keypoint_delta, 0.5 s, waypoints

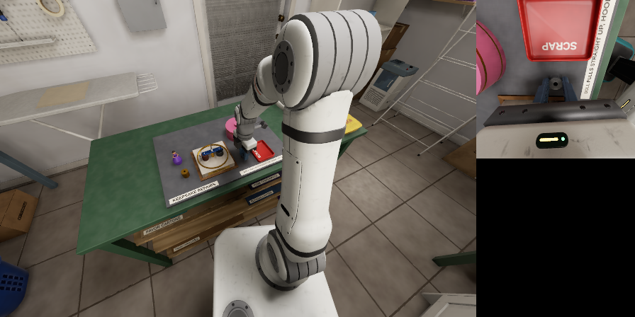R 27 566 474, 0 100 0, 53 0 -85, 26. Camera 603, 0 78 62, 100 0 0

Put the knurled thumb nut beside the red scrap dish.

R500506501494500508505500491
